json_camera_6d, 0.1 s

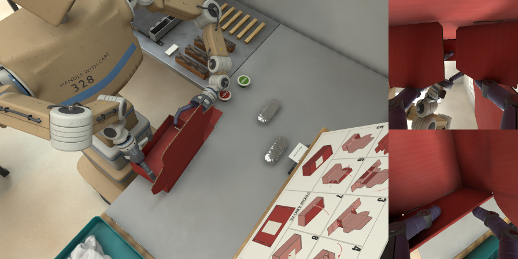R -156 160 1051, 40 73 56, 52 32 -79, 46, tips 0 -26 145, 0 36 147. L -36 -11 1132, -58 76 -28, 81 52 -27, 62, tips 0 39 146, 0 -39 147. Base. Camera 1070, -1 -48 -88
{"right": {"position": [-0.156, 0.160, 1.051], "rotation": [0.755, -0.607, 0.249, 0.518, 0.320, -0.793], "gripper": 0.046, "thumb": [0.000, -0.026, 0.145], "index": [0.000, 0.036, 0.147]}, "left": {"position": [-0.036, -0.011, 1.132], "rotation": [0.061, 0.385, 0.921, 0.810, 0.520, -0.271], "gripper": 0.062, "thumb": [0.000, 0.039, 0.146], "index": [0.000, -0.039, 0.147]}, "base": [0.000, 0.000, 0.000]}

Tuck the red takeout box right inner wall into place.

{"right": {"position": [-0.157, 0.159, 1.051], "rotation": [0.732, -0.634, 0.249, 0.540, 0.316, -0.780], "gripper": 0.044, "thumb": [0.000, -0.032, 0.146], "index": [0.000, 0.027, 0.146]}, "left": {"position": [-0.036, -0.008, 1.140], "rotation": [0.045, 0.365, 0.930, 0.810, 0.531, -0.248], "gripper": 0.063, "thumb": [0.000, 0.040, 0.146], "index": [0.000, -0.040, 0.147]}, "base": [0.000, 0.000, 0.000]}
